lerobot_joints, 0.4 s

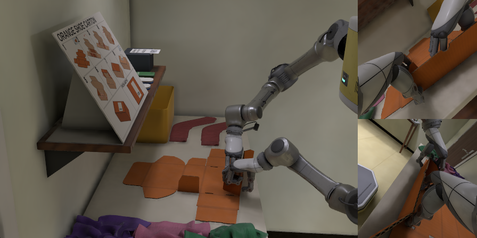R joints 22 52 -58 115 62 -45 -29, 457 -163 17, 2 2 -100, 16 99 2, 98, tips 9 -6 134, 25 109 135, 7 106 135, -11 109 131. L joints 10 18 -64 106 -25 -63 61, 473 -16 35, 22 -8 -97, -93 27 -23, 27, tips 15 -21 122, 16 -81 123, 7 -47 81, -11 -44 72. Torso joints 849. Base. Camera 673 1338 803, 0 -94 -35, -100 -1 1
{"right_j1.pos": 22.5, "right_j2.pos": 51.6, "right_j3.pos": -57.5, "right_j4.pos": 114.6, "right_j5.pos": 62.1, "right_j6.pos": -45.2, "right_j7.pos": -28.7, "right_grip.pos": 94, "right_thumb_x.pos": 9.3, "right_thumb_y.pos": -6.4, "right_thumb_z.pos": 133.6, "right_index_x.pos": 25.0, "right_index_y.pos": 108.7, "right_index_z.pos": 135.4, "right_middle_x.pos": 6.8, "right_middle_y.pos": 106.2, "right_middle_z.pos": 135.3, "right_ring_x.pos": -11.4, "right_ring_y.pos": 109.1, "right_ring_z.pos": 131.3, "left_j1.pos": 10.2, "left_j2.pos": 18.2, "left_j3.pos": -63.6, "left_j4.pos": 106.0, "left_j5.pos": -25.0, "left_j6.pos": -63.2, "left_j7.pos": 60.8, "left_grip.pos": 26, "left_thumb_x.pos": 14.8, "left_thumb_y.pos": -20.8, "left_thumb_z.pos": 121.9, "left_index_x.pos": 16.4, "left_index_y.pos": -81.4, "left_index_z.pos": 123.5, "left_middle_x.pos": 6.8, "left_middle_y.pos": -46.9, "left_middle_z.pos": 80.8, "left_ring_x.pos": -10.7, "left_ring_y.pos": -43.5, "left_ring_z.pos": 71.7, "t1.pos": 849.4, "forward.pos": 0.0, "left.pos": 0.0, "turn_left.pos": 0.0}

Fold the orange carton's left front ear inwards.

{"right_j1.pos": 23.1, "right_j2.pos": 50.1, "right_j3.pos": -59.0, "right_j4.pos": 112.0, "right_j5.pos": 62.0, "right_j6.pos": -46.5, "right_j7.pos": -29.1, "right_grip.pos": 100, "right_thumb_x.pos": 9.1, "right_thumb_y.pos": -4.7, "right_thumb_z.pos": 134.2, "right_index_x.pos": 24.4, "right_index_y.pos": 108.9, "right_index_z.pos": 135.8, "right_middle_x.pos": 7.8, "right_middle_y.pos": 121.2, "right_middle_z.pos": 136.3, "right_ring_x.pos": -11.4, "right_ring_y.pos": 109.7, "right_ring_z.pos": 131.3, "left_j1.pos": 10.5, "left_j2.pos": 17.0, "left_j3.pos": -63.8, "left_j4.pos": 105.6, "left_j5.pos": -25.1, "left_j6.pos": -64.0, "left_j7.pos": 60.6, "left_grip.pos": 20, "left_thumb_x.pos": 15.3, "left_thumb_y.pos": -24.3, "left_thumb_z.pos": 122.0, "left_index_x.pos": 17.4, "left_index_y.pos": -76.4, "left_index_z.pos": 123.5, "left_middle_x.pos": 7.0, "left_middle_y.pos": -47.1, "left_middle_z.pos": 80.2, "left_ring_x.pos": -11.5, "left_ring_y.pos": -43.5, "left_ring_z.pos": 71.3, "t1.pos": 848.0, "forward.pos": 0.0, "left.pos": 0.0, "turn_left.pos": 0.0}
